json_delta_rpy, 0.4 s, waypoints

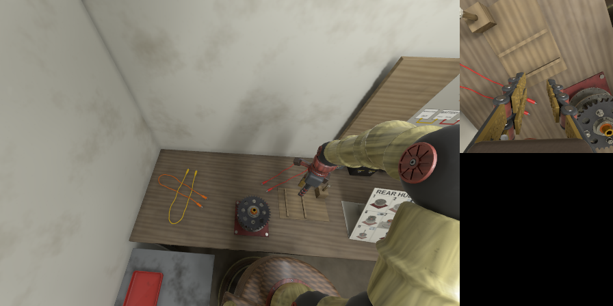R 473 28 201, -1 1 -100, -99 16 1, 32. Base. Camera 44 217 976, 53 20 -82, 35 -94 0

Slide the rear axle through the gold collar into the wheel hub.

{"arm": {"position": {"x": 105.3, "y": -131.5, "z": -12.3}, "rotation": {"roll": -0.4, "pitch": -0.5, "yaw": -4.9}}}
